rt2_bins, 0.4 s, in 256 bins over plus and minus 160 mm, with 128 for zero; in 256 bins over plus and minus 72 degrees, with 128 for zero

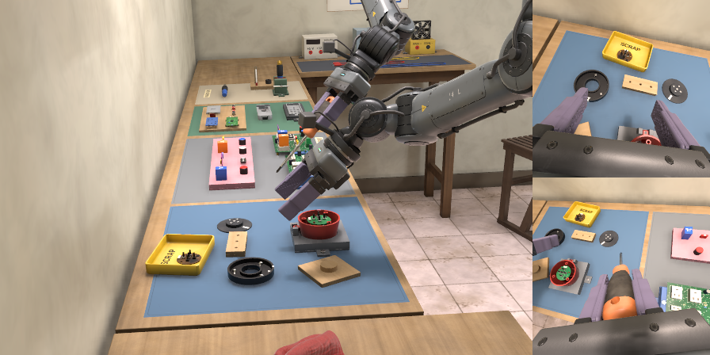R 314 -181 187, 67 23 -71, 32 -95 0, 33. L 412 84 112, 74 -1 -68, -2 -100 0, 94. Base. Camera 505 1176 544, -5 -94 -33, -100 7 -4

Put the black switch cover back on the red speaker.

0 128 128 128 128 128 128 202 178 175 110 128 124 128 1 128 128 128
